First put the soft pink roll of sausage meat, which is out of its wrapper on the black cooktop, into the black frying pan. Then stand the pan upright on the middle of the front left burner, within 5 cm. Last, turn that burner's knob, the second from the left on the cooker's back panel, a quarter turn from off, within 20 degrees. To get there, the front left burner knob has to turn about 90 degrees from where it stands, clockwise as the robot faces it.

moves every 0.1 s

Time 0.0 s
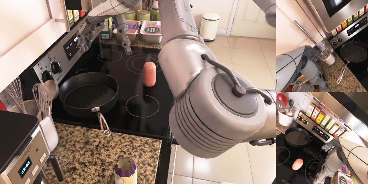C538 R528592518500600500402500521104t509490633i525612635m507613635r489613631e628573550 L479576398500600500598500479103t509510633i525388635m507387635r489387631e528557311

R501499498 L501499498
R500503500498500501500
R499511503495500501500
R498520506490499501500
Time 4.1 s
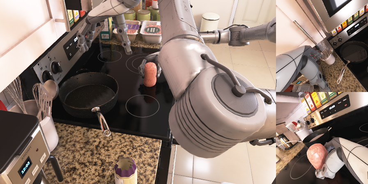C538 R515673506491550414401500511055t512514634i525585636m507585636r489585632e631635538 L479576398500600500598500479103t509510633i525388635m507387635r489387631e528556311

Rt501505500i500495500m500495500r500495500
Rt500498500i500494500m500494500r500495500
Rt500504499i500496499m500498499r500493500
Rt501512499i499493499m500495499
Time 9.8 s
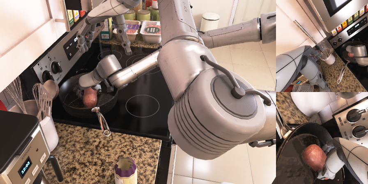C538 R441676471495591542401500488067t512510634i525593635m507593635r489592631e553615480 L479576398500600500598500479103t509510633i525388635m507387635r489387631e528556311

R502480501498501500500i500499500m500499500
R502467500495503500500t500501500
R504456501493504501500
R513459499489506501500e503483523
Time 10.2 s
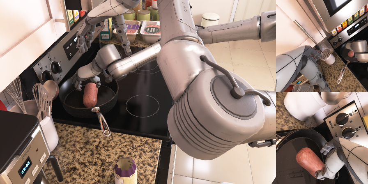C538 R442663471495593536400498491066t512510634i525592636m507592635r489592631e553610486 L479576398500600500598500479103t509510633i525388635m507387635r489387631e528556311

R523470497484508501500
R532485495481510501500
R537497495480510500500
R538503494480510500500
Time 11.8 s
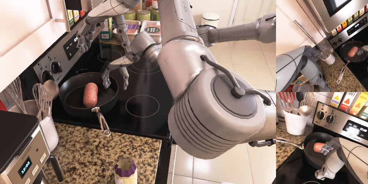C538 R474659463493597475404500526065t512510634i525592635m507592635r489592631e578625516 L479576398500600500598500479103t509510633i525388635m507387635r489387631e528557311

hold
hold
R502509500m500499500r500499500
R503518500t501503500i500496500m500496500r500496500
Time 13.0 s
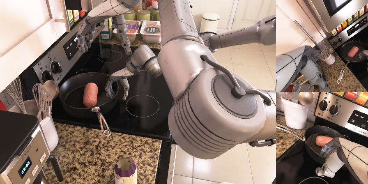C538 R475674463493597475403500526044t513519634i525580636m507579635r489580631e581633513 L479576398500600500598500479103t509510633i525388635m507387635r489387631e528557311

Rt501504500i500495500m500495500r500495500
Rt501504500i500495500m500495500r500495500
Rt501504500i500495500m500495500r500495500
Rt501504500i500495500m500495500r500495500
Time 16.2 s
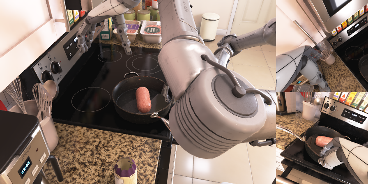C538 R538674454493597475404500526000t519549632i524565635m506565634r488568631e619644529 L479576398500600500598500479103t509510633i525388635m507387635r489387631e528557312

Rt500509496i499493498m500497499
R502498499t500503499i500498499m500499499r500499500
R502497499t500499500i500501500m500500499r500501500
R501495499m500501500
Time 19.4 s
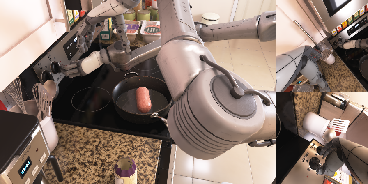C538 R425635465410520538462503408041t514522634i524580635m506580635r489580631e561616499 L479576398500600500598500479103t509510633i525388635m507387635r489387631e528557311

R500502501
hold
hold
R496499501t500501500i500499500m500498500r500498500
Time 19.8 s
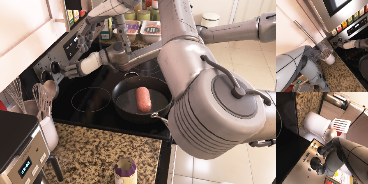C538 R425636466410520538462503407041t514522634i524580635m506580635r489580631e561618498 L479576398500600500598500479103t509510633i525388635m507387635r489387631e528557311

R490500502t501504500i500496500m500495500r500495500
R488501502
R490501502t501504500i500496500m500495500r500495500
R491500502t501504500i500496500m500495500r500495500
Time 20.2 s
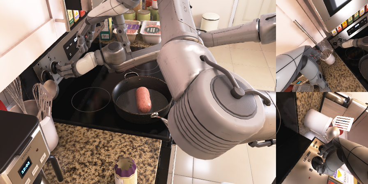C538 R419637467410520538462503407033t515526634i524576635m506575635r489575631e558620490 L478576398500600500598500479103t509510633i525388635m507387635r489387631e528557311

R493500502i500496500m500495500r500495500
R497500501t501503500i500496500m500495500r500495500
Rt501504500i500496500m500495500r500495500
Ri501496500m500495500r500495500
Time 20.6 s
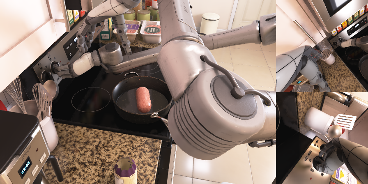C538 R417638467409520537462503407024t515530634i524571635m506568635r489569631e557621484 L479576398500600500598500479103t509510633i525388635m507387635r489387631e528557311

R503497500t501504500i501496500m500495500r500495500
R503497499495501501500t501504500i500496500m500495500r500495500
R502496499489502503500i500496500m500495500r500495500
R502497499483504505500t501504500i500495500m501500500
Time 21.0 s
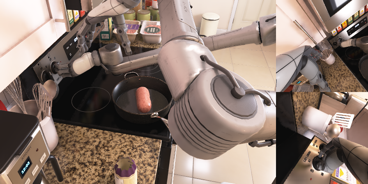C538 R417638467410521537462498408015t516534634i525567635m506564636r489564632e557623482 L479576398500600500598500479103t509510633i525388635m507387635r489387631e528557311

R503497499478505505500t500499500i500495500r499500500
R503497500475506506500i500495500m500502500
R502497499473506507500t501511497i499496498m499495498r500498499
R503498499472507507500t502523493i498491496m499491497r500496498
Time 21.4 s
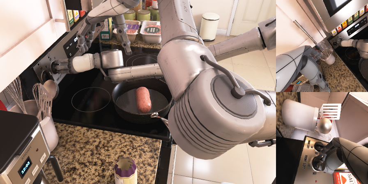C538 R416637466410528534457460419012t516534634i525561635m506563635r488563632e558632469 L479576398500600500598500479103t509510633i525388635m507387635r489387631e528557311

R503498499473507506500t504532488i498487494m500489496r500495498
R503498499473507506500t503529488i498486494m500491496
R503498499473507507500t503529488i498485494m500490496
R503498498473507506500t503529488e496493473
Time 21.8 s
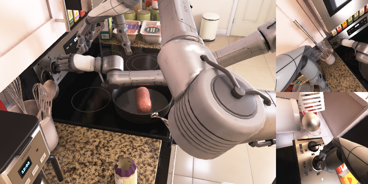C538 R416637466410532529456428447007t516537634i525561634m507561635r488561631e558633455 L479576398500600500598500479103t509510633i525388635m507387635r489387631e528557311

R503498498472507506500t503528488
R502498499472507506500t502527489i497486494e497491482
R502497498473507505500t502525490i497487494
R502497498475506505500t502523491i498488495m499491496e496490487
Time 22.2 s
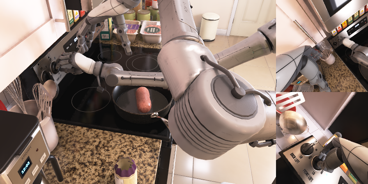C538 R416636466410535524460409485008t516537634i524561635m507561636r488561631e558632447 L479576398500600500598500479103t509510633i525388635m507387635r489387631e528557311

R502498498477505505500t502522491r501497499
R502498498482504503500t501522492r501498499e496492495
R502498497487503502500t501521492i498489496
R502498497493501501500t501522492
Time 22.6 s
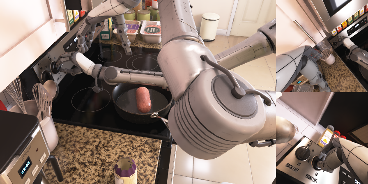C538 R416636466409536520466407512008t516537634i525561635m507561636r489562631e557631444 L479576398500600500598500479103t509510633i525388635m507387635r489387631e528557311

Rt501521492
Rt501521492
Rt501521492r500499500
Rt501522492i499488495
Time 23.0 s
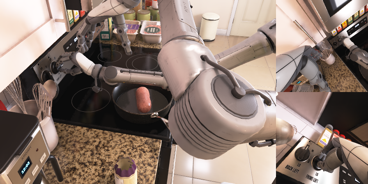C538 R416636466409536519466407514008t516537634i524561635m507561636r489561631e557630443 L479576398500600500598500479103t509510633i525388635m507387635r489387631e528557311

Rt501522492e499499507
Rt501522491r500498499e500502511
Rt501522492e501503514
Rt501522492i498489496e501503515
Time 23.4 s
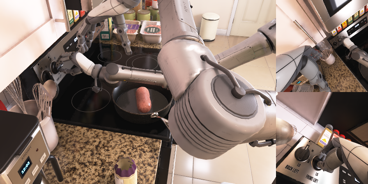C538 R416636467409536520466407514008t516537634i525561635m507561636r489561631e558633446 L479576398500600500598500479103t509510633i525388635m507387635r489387631e528557311

Rt501523491m499490495e500503516
Rt501523491e500502518
Rt501523491e500500520
Rt501523491i499488495r500499500e499499522
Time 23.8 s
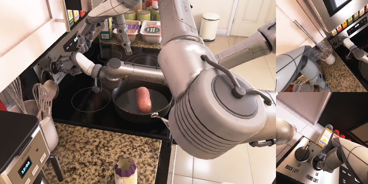C538 R416636466409536520466407514008t516537634i524561635m506561635r489561631e559635452 L479576398500600500598500479103t509510633i525388635m507387635r489387631e528557311

Rt501523491e498497523
Rt501523491e497494524
Rt501523491i498489495e496491524
Rt501523491e495488523
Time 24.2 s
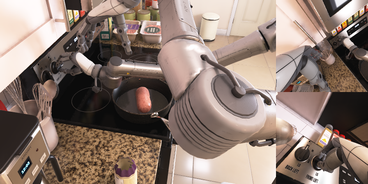C538 R416636466409536520466407515008t516537634i525561635m506561635r489562631e559635462 L479576398500600500598500479103t509510633i525388635m507387635r489387631e528557311

Rt501523491r500498500e494485522
Rt501519493i499491496m500492496e493484519
R504498497t500507498i500496499m500497499r500499500
R506497496t500499500i501500500m500501500r500501500
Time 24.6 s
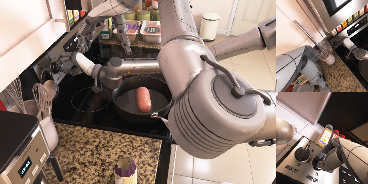C538 R416636466409536520466407514008t516537634i525562635m507562636r489561632e558631470 L479576398500600500598500479103t509510633i525388635m507387635r489387631e528557311

R510496495i499500500
R515496494t500499500i499500500r500501499
R523494496499500501500t500498500i499501500m500500499r500502500e512514515
R529493495498501502500t499497500i500504500m500504500r500506500e516516519
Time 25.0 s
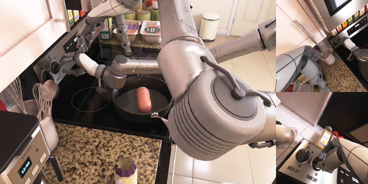C538 R422635464409536519466407515010t516536634i524563635m506563635r489563631e563637475 L479576397500600500598500479103t509510633i525388635m507387635r489387631e528556311

R532493494497501504500t499494500i501508500m500508500r500509500e518519514
R532493493496502505500t499491500i501511500m500511500r500511500
R526494495496502504500t498489500i501512501m500512500r500511500
R519495495497501503500m500509500r500508500
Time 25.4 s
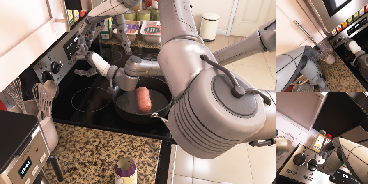C538 R434632462408533520472406521030t515527634i525574635m506574635r489574631e571646480 L479576398500600500598500479103t509510633i525388635m507387635r489387631e528556311

R511497497
R505498499
R502499501500501501500
hold
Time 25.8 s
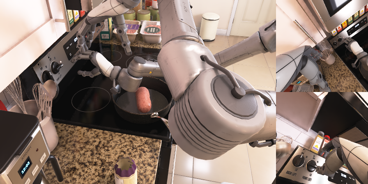C538 R437632461407531520473406522039t514523634i525578636m506579635r489579631e573648480 L479576398500600500598500479103t509510633i525388635m507387635r489387631e528557311

hold
hold
hold
hold
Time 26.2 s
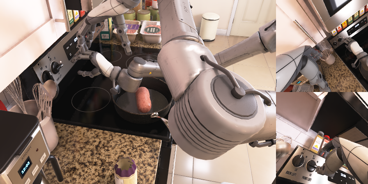C538 R437632461407531521474406522039t514523634i525578636m506579635r489579631e573648480 L479576398500600500598500479103t509510633i525388635m507387635r489387631e528556311

hold
hold
hold
hold
